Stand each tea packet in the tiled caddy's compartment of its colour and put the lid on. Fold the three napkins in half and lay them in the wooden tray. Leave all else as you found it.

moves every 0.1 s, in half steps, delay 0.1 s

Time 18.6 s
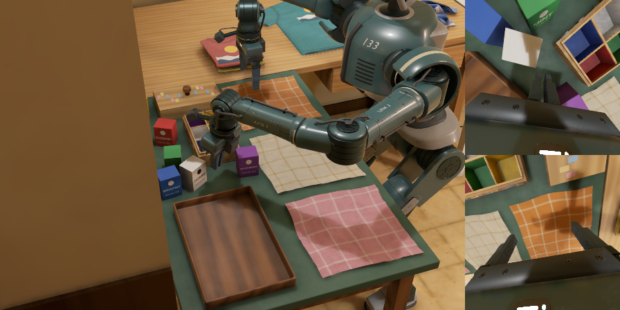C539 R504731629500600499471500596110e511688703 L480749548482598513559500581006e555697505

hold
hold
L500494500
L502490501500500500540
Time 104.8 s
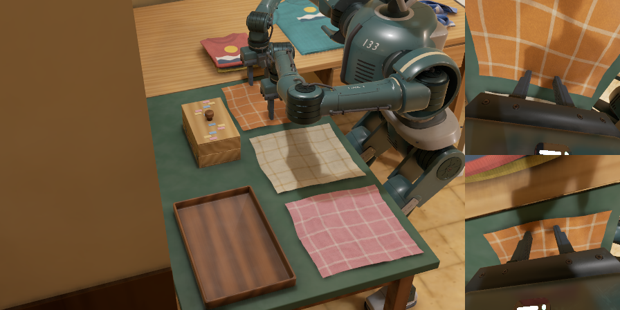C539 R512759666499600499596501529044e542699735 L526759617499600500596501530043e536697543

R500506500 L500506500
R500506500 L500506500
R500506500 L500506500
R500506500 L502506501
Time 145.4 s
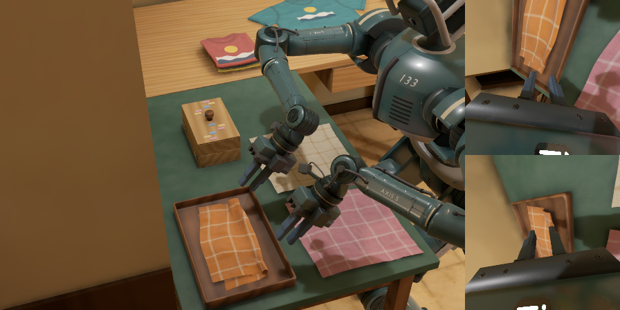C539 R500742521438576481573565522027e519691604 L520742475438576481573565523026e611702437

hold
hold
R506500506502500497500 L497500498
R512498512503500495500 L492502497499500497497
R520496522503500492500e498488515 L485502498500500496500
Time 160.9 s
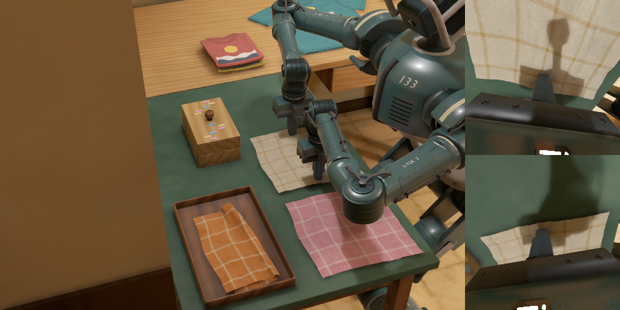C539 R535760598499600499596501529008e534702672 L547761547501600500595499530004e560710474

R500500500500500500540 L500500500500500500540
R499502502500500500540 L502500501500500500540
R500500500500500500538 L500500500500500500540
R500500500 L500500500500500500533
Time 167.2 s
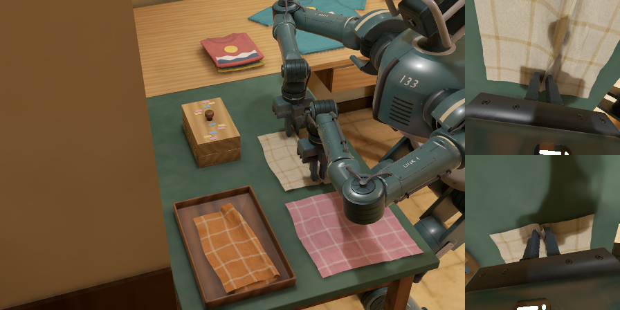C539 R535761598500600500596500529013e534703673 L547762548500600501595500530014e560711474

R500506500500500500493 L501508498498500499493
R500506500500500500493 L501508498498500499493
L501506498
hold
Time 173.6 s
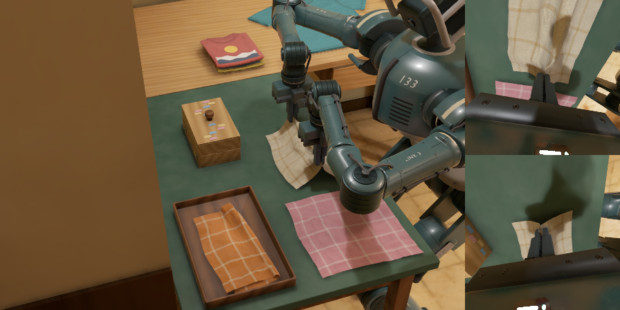C539 R534746597500600500596500529002e534697672 L547746548499600500595501530002e559703474

R489436468498500503500e480464469 L490436470499500502500e517434476
R486442454499500506500 L487440457497500505500e527432465
R483456447499500506500 L485454448497500505500e530458462
R483472445499500506500 L484470446497500505500e536462461
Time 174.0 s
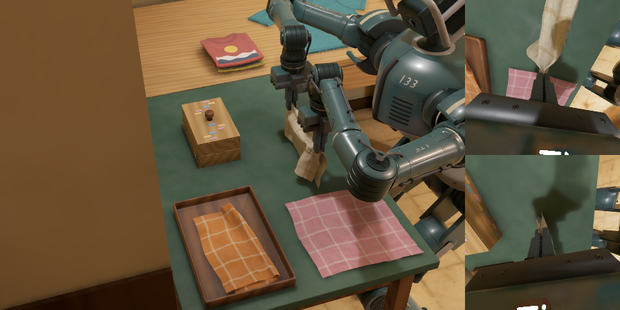C539 R532731589497600499596503529002e528688662 L545731540497600499595504530002e564689468

R481480439499500506500 L481478439497500508500e543472454
R483484433497500508500 L483482433497500508500e543492454
R480486429496500510500 L480486429497500508500e545500455
R480486426496500510500 L480488426496500510500
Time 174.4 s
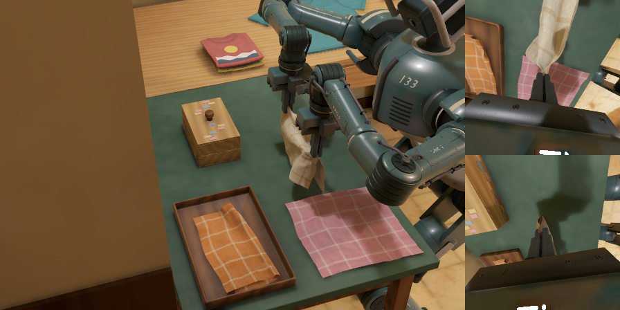C539 R528727577493600498595507529002e523685652 L542726528492600498595508530002e571686460

R476488424496500510500 L476488424496500510500
R475492423495500511500 L474490425496500510500
R473494427495500511500 L471494428496500510500
R470496430495500511500 L470494430495500511500
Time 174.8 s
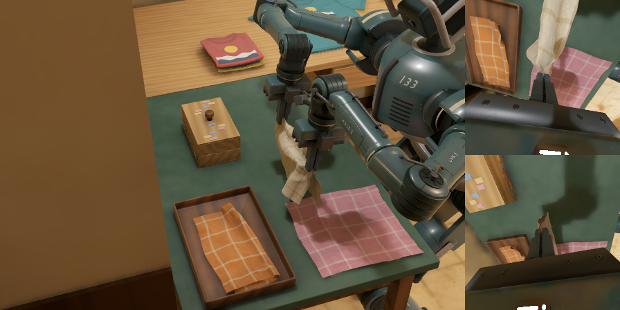C539 R522724559485599495595516528002e519682633 L536723510484599495594516529002e584687449

R467498435495500511500 L466496434495500511500
R465498438495500511500 L463498437495500511500
R462500436496500514500 L461500438495500511500
R460500435496500514500 L459500437496500514500
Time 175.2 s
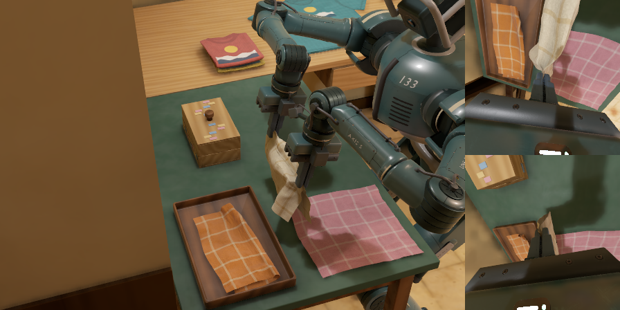C539 R515723544477597493593524528002e518681620 L529722495477597492593525529002e590690445

R456500438496500514500 L456500438495500516500e528504485
R454500438495500516500 L454500438496500514500
R451500442495500516500 L451498442496500514500
R449500445494500513500 L448500444495500516500
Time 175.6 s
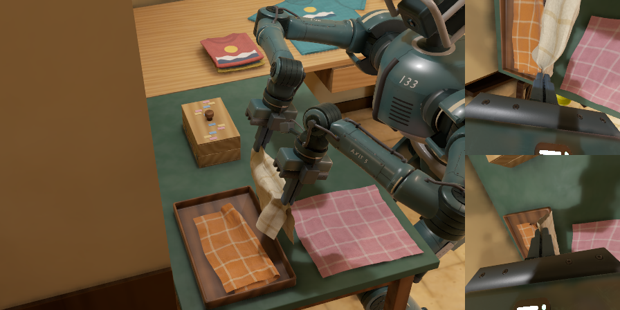C539 R505723530467594490590535527002e520681609 L519723481467594490590535528002e594691443

R446500450494500513500 L445500452495500516500
R443500455496500514500 L445500456494500513500
R439502462496500514500 L440500463495500511500
R438502467494498513500 L437502468497500512500
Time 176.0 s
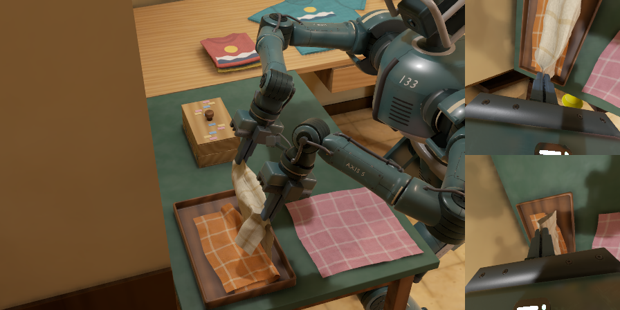C539 R493723520458590488586544525002e522682600 L507722470458590486586545526002e593693444

R438506471495498511500 L435506472497500512500
R437508473498500511500 L435506472495500511500
R439508474498500511500 L439508474496500510500
R444508477496500510500 L444510477496500510500
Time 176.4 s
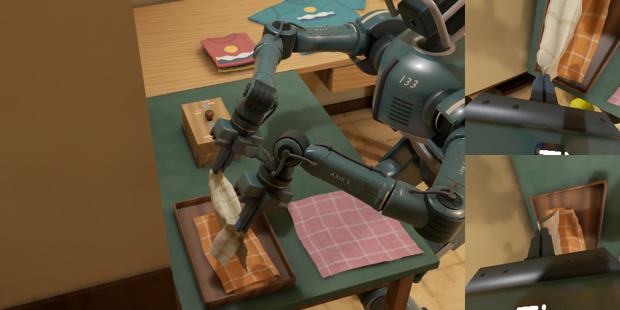C539 R479724513451586485582551525002e524684593 L493724464451586484582552525002e587695447

R451508481496500507500 L451508481497500508500
R457508485497500505500 L459506486499500506500
R465506488499500506500 L467506489499500506500
R473506490 L472506492
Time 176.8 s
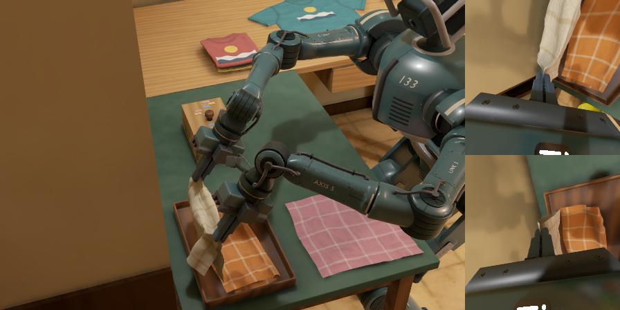C539 R468726509447583484580555523002e526687587 L482725460447583483579556524002e582696450

R481504493498500503500 L481504493
R488502497 L488500497499500502500
L494500499
L498500499
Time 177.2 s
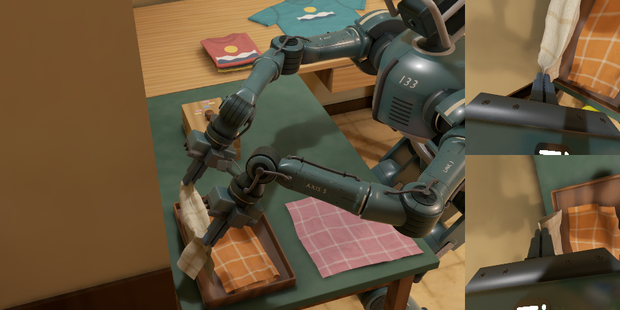C539 R465727508445582483579557523002e527688585 L478726459445582483578557524002e580696451

hold
hold
hold
hold
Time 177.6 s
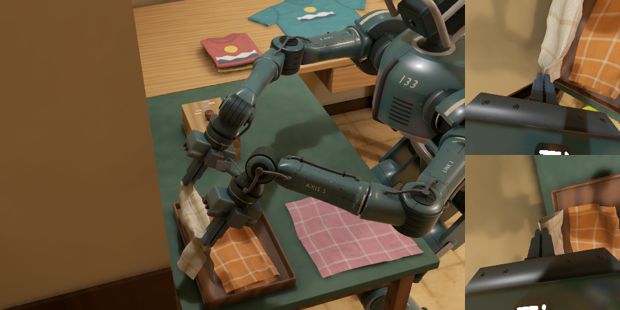C539 R465727508445582483579557523002e527688585 L478726459445582483578557524002e580696451

hold
hold
hold
hold
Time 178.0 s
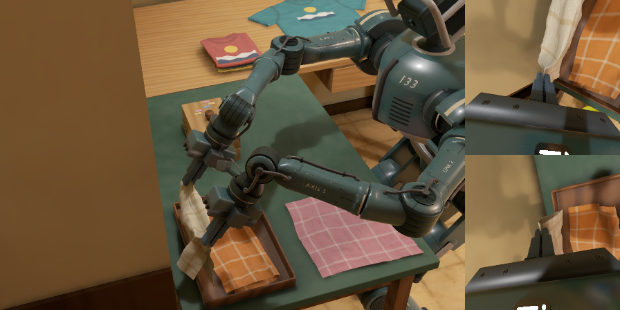C539 R465727508445582483579557523002e527688585 L478726459445582483578557524002e580696451

hold
hold
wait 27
R499504502502500501500 L502504504501500503500
R500508504 L505508508
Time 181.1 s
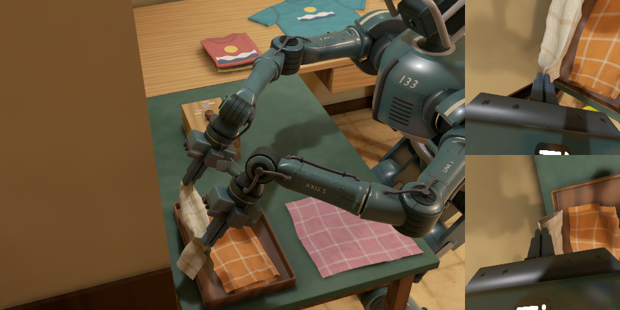C539 R465727508445582483579557523002e527688585 L479727459445582483578558524002e580697451

R504516509499500502500 L506514509501500503500e510502492
R508520514498500503500 L510520514501500503500e511502490
R516526517 L516526517501500503500
R522532514501498503500 L521532515501500503500
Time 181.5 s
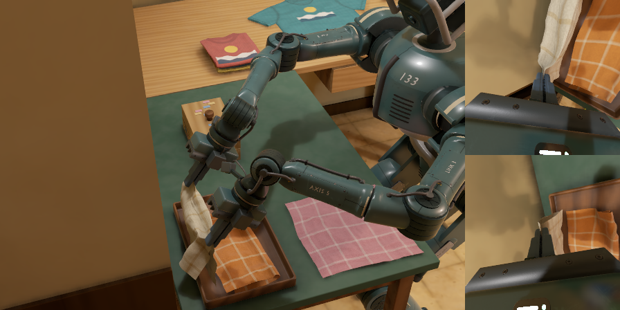C539 R467732511444581483578559523002e524688590 L481731462443581483577559524002e583698449

R526534511 L528534512500500504500
R530536512499500502500 L532534513
R533534511498500503500 L536536510499500502500
R536534510 L538536511499500502500
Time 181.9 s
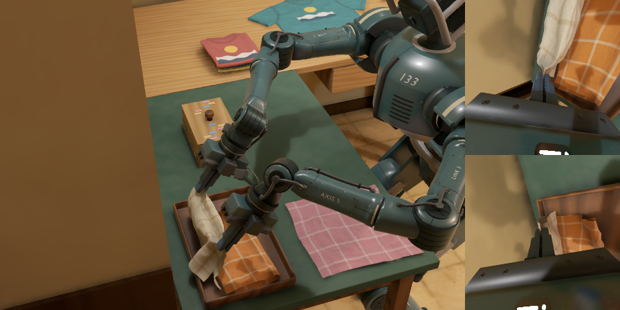C539 R473739514442579482576561523002e521690596 L488738465441579482575561524002e589702445

R538532511499500502500 L538534511501500503500
R537530513 L539530513500500504500
R537528513500500504500 L539530513
R538526511 L539528513499500502500
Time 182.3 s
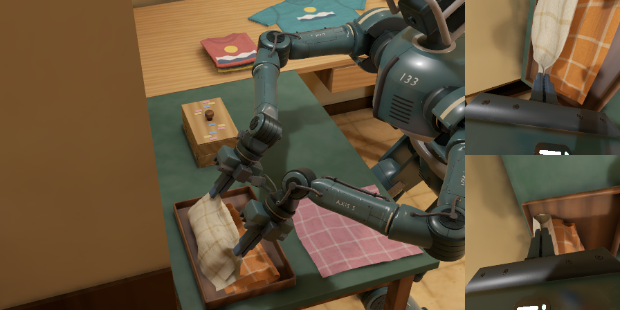C539 R481746516440578481575563523002e520692600 L496745467440577482574563524002e596705442

R536522510499502502500 L536524510499500502500
R531518510499502502500 L531520510499500502500
R525514509501500503500 L527516510499500502500
R522512506 L522512506501500503500
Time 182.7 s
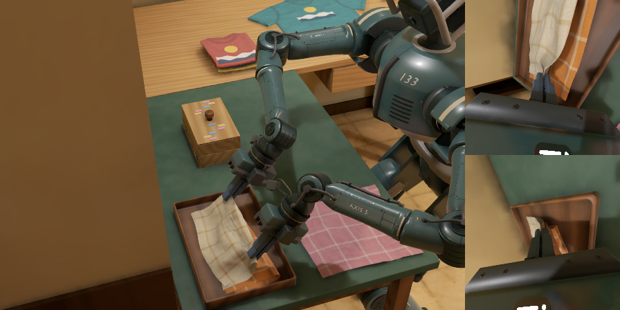C539 R488750518438577482573564522002e519693602 L503750470438576481573565523002e601707440

R516508505499500502500 L514508504
R508504503 L508506503499500502500
hold
L503500499
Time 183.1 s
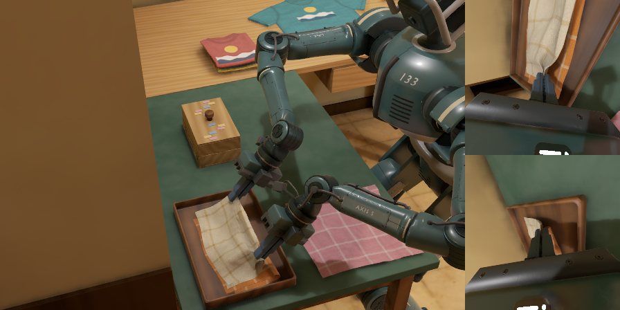C539 R490751519438576481573565522002e519694602 L506751470437576481572565523002e602707440

hold
L500500500
R500500500
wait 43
R500500500500500500524 L500500500500500500524
hold
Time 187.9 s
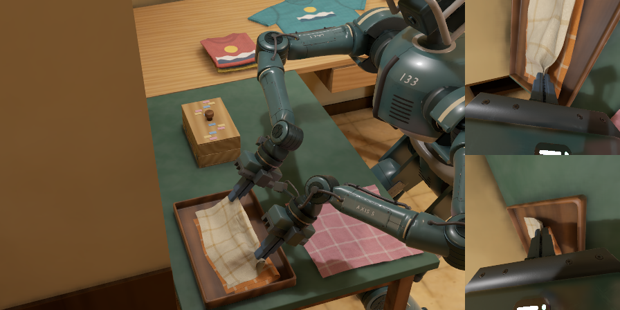C539 R490751519438576481573565522003e519694602 L506751470438576481572565523005e603707440

hold
hold
hold
hold
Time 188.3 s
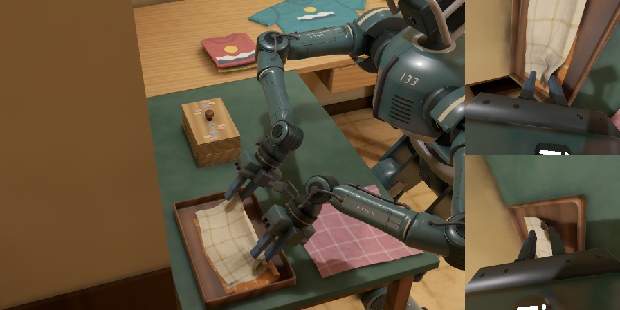C539 R490751519438576481573565522026e519694602 L506751470438576481572565523026e603707440

R502500501 L502498501
R508496503 L506496501
R516490505 L514490504
R524484508 L524484508
R531478510 L531478510
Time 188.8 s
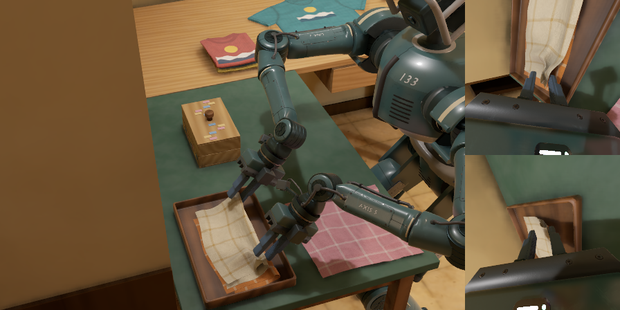C539 R493750520438576481573565522026e519693603 L508750471438576481572565523026e604707440

R541468514 L540470511
R550464514501500498506 L548464513501500498506e530476490
R560468514503500492500 L557468514503500492500
R567478513504500486510 L565478512504500486509
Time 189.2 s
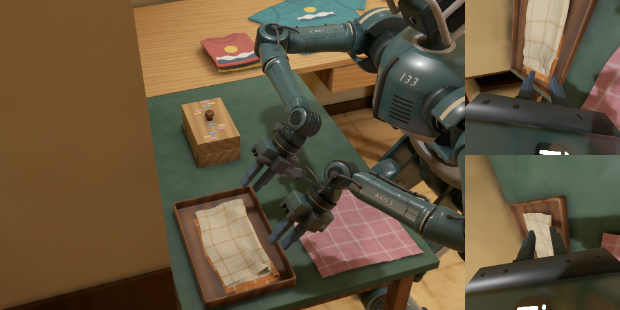C539 R505742523440578482574563522032e519688604 L519742474439577481573564524032e611702437

R572496509506500478500 L570494508506500478500
R575508509508500472507 L571508506508500472507
R575514509509500470500 L572514505509500470500
R576514507509500470507 L574514506509500470507
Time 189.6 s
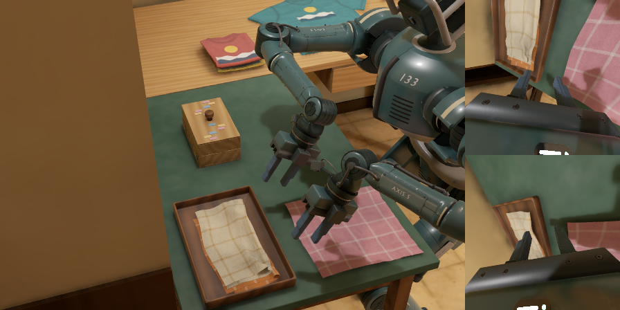C539 R519742525453587485583549525047e519688603 L533743476452587485583550526047e616700436

R577514505509500470500 L575514504510500469500
R576514507509500470507 L572514505510500469507
R577514508509500470500 L572512505507500469500
R576514507509500470506 L572514505507500469506
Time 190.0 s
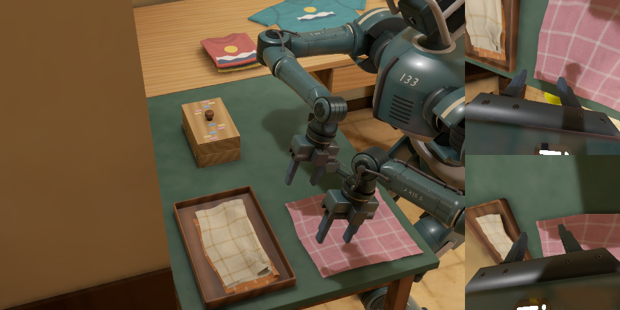C539 R538746527477597492593525528061e520692599 L551746477476597492592525529061e624699436

R573520508511500471500 L571520504509500470500
R567528506509500475500 L565528505510502473500
R552536507504500482500 L551538505507500481500
R536540506503500488500 L533542504503500488500
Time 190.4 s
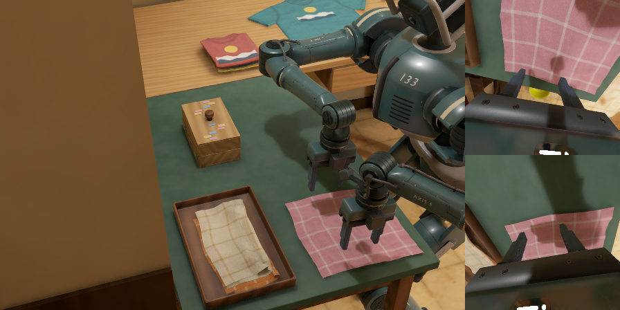C539 R552752528495600498596506529067e521698596 L565752478495600499595506530067e629700436

R524538503503500492500 L522538502501500491500
R516532501501500494500 L515530502501500494500
R509522501 L509520501502500497500
R503514502 L504512500
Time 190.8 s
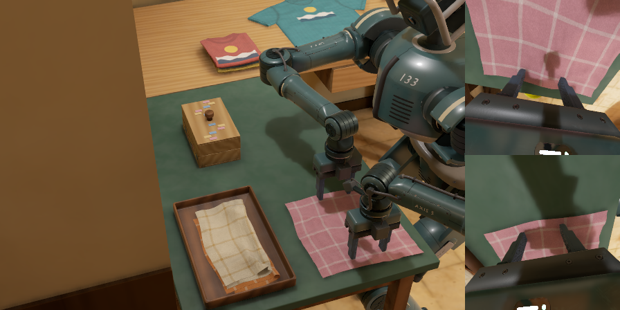C539 R556758529499600499596501529067e521702595 L569758478499600500596501530067e630701436

R502506501 L502506501
hold
L500500500
hold
R500500500
R500504500 L500502500
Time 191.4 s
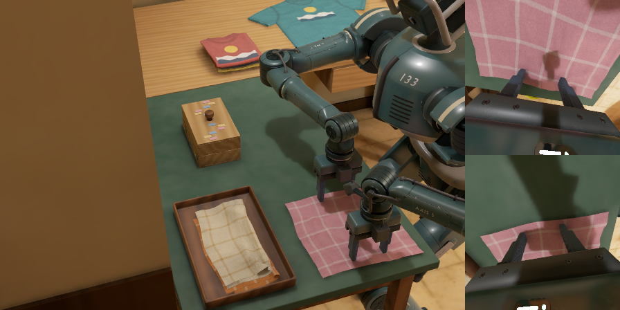C539 R556759529499600499596501529067e522704595 L569759478500600500596500530067e631701436

R500506500 L500506500
R500508500 L500508500
R500508500 L500506500
R500506500 L500506500
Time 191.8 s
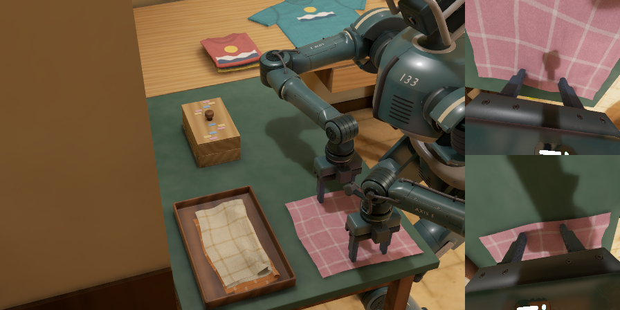C539 R556761529499600499596501529067e522704595 L569761478500600500595500530067e631701436

R500506500 L500506500
R500506500 L500506500
R500508500 L500506500
L500506500
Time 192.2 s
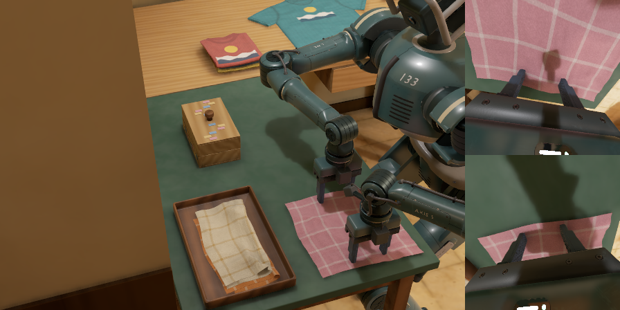C539 R556761529500600499596500529067e522705595 L569762478500600500595500530067e631702436

hold
hold
R500506500
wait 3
R500506500500500500500
hold
hold
R500506500500500500495 L500506500500500500495
hold
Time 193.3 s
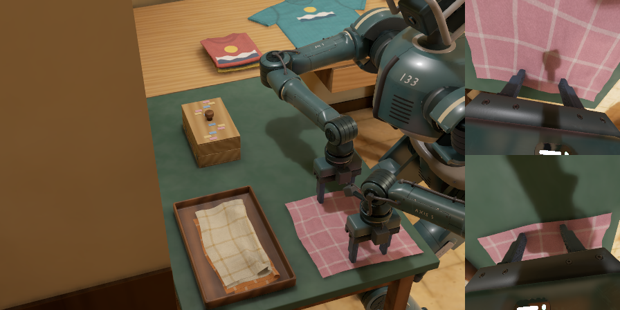C539 R556761529500600499596500529065e522705595 L569762478500600500595500530063e630702436

hold
hold
R500508500500500500493 L500504500500500500493
hold
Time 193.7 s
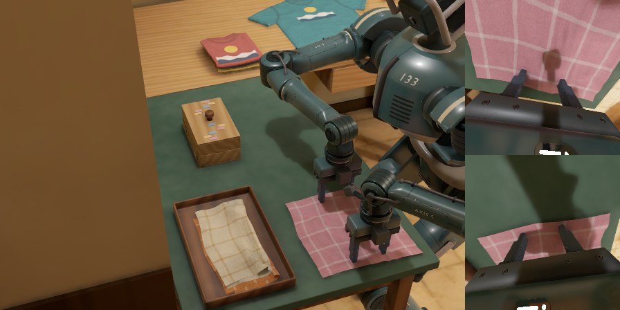C539 R556761529500600499596500529058e522705595 L569762478500600500595500530058e630702436

L500506500
R498506499
R498506499502500501494 L498506499501500498494
hold
L500506500
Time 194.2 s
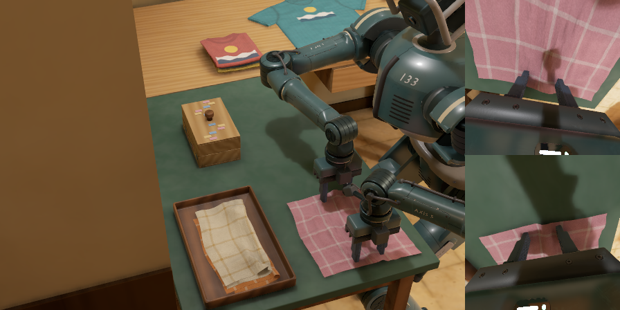C539 R556761529500600500596500530051e522705595 L569762478500600500595500530050e630702436

R497508501
R497506501500500500493 L502506501500500500494
hold
L500506500
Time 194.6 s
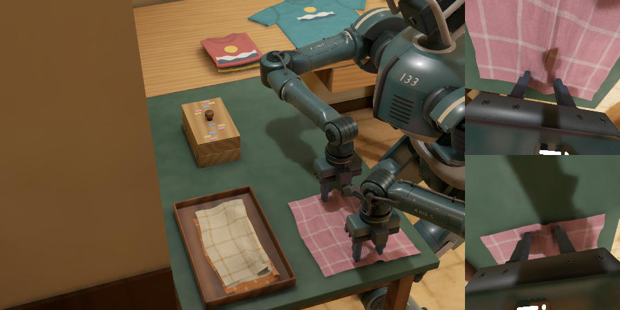C539 R556761529500600500595500530044e522705595 L569762478500600499595500530044e630702436

R500508500500502500500
R500508500500502500493 L500506500502500501493
hold
R497506501
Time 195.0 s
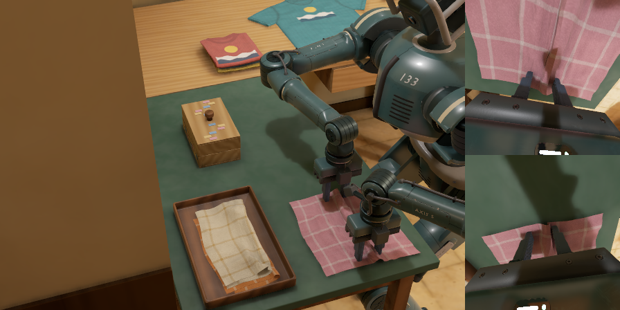C539 R557761529500600500596500529038e522705595 L569762479499600500595501530038e631702436

hold
R497508501500500500494 L498506499500500500493
hold
hold
R498506499
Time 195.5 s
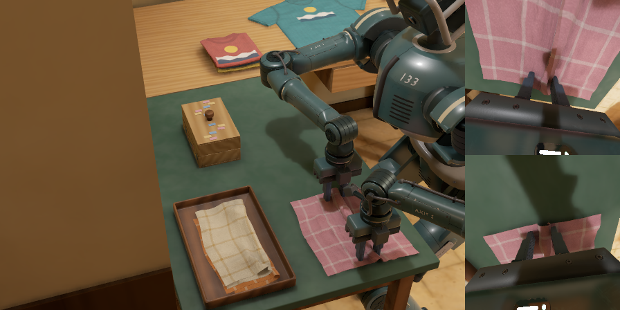C539 R556761529500600499596500529032e522705595 L569762479500600500595500530032e630702436

R498506499500500500493 L498506499500500500494
hold
R499508502
hold
R499506502500500500493 L500506500500500500493
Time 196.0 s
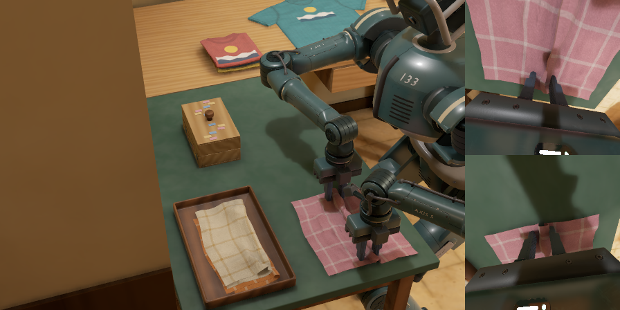C539 R556761529500600499596500529026e522705595 L569762478500600500595500530026e630702436

hold
hold
R497508501
R497508501502500501494 L500506500501500498493
hold
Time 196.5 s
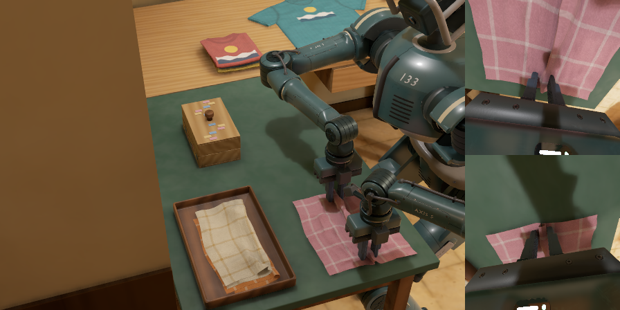C539 R557761529500600499596500530020e522705595 L569762479500600499595500530020e630702436

hold
R497506501500502500500
R497506501500502500493 L498506499500500500493
R497508501500500500493 L498506499500500500493
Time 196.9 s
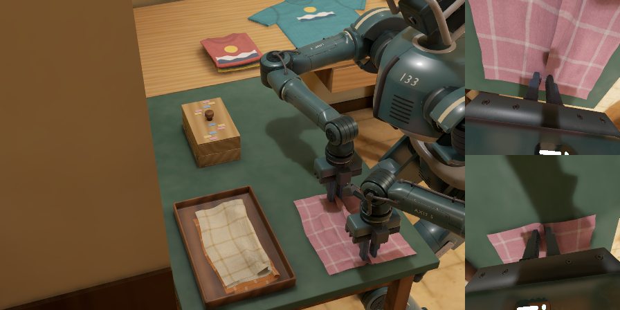C539 R556761529500600499596500529010e522705595 L570762479501600500595500530010e630702436

hold
hold
L495506497
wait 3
R500506500
L495504497
R500508500
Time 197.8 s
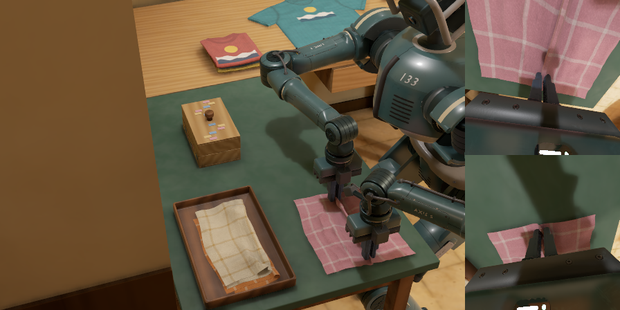C539 R556761529500600499596501529008e522705595 L570762479501600500595499530005e630702436

L497506498501500503495
hold
hold
hold
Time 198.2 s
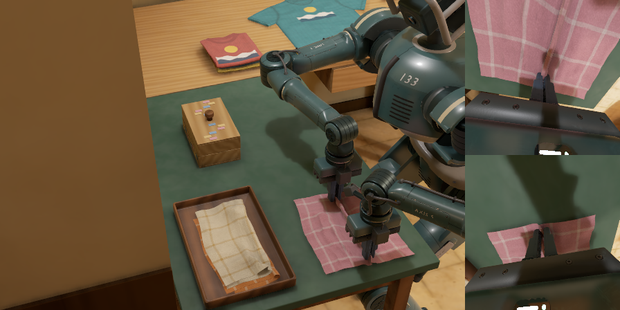C539 R556761529500600499596501529008e522705595 L570762479500600500595500530002e630702436

hold
hold
hold
hold
R500506500
hold
R500508500
hold
hold
hold
hold
hold
hold
R500506500
hold
R500508500
hold
hold
hold
hold
hold
hold
R500506500
hold
R500508500
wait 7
R500506500
hold
R500508500
hold
hold
hold
hold
R500502500 L497502498499500502500
R500496500 L497496498498502503500
R497488501 L498484499
R497476501 L500472500
R498466499 L501462498
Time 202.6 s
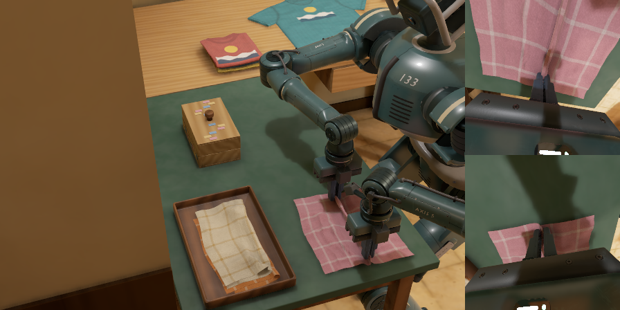C539 R556759529500600499596500529007e522703595 L569759479499600499596501529002e631701436

R499458497 L501456498
R498450499 L500448500
R498444499 L498442499
R497438498 L498434499
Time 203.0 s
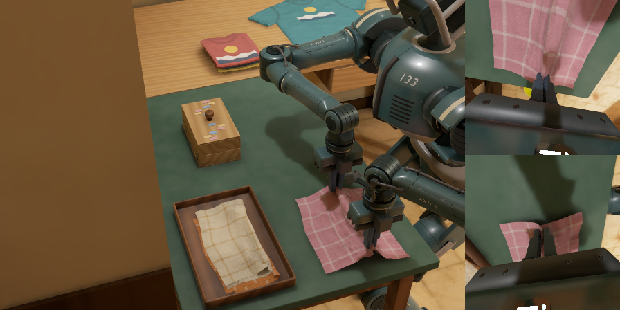C539 R556751528500600499596500529007e521699595 L569750478499600499596502529002e631700436

R495434497502502501500 L496430500
R485432498501502503500 L487428499499500502500
R477432495500500504500 L478430498498500503500
R468444494499500506500 L470442495497498505500
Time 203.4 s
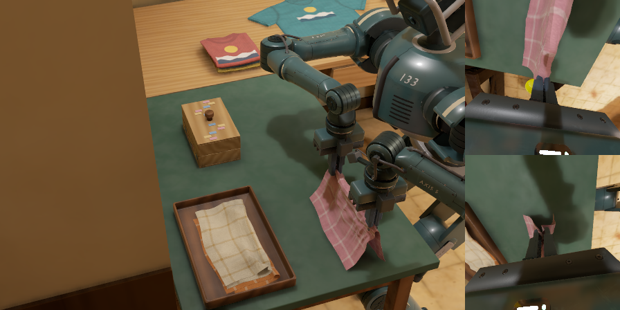C539 R553734528498600499596502528007e522689595 L567733478497600499596503529002e626696436

R462460493499500506500 L464456494497498508500
R449468492497500508500e500460514 L450466493498500511500e466486505
R437472492495500511500e502454520 L439472493497502512500e460486504
R430476492495500516500 L428476491495500516500
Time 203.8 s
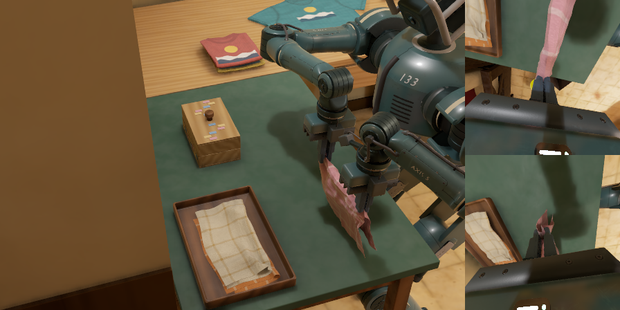C539 R544725526493600498596508529007e522681597 L558723477491600498595509530002e618694436

R425482489495500516500 L425482489495500516500
R423488488495500516500 L423488488495500516500
R427494488495500516500 L426494490495500516500
R429498489495500516500 L429498489494500517500
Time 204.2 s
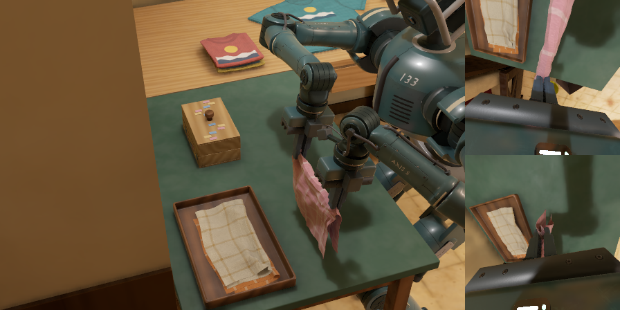C539 R528722524481598494594520528007e522678600 L542719475481598494594520529002e608693438

R429500489495500516500 L430498487494500517500
R430500487495500516500 L430500487495500516500
R428500486495500516500 L429500489495500516500
R428500486495500516500 L427500488495500516500e473496509
